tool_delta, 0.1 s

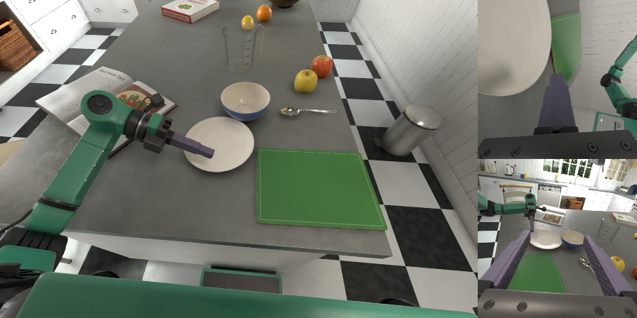R 334 155 216, -90 13 41, 40 -7 91, 80. L -72 376 276, 89 43 -14, 43 -90 -7, 0. Camera 452, 0 82 57, 100 0 0

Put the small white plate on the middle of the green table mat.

R500500500500500500500 L501499496500500500500
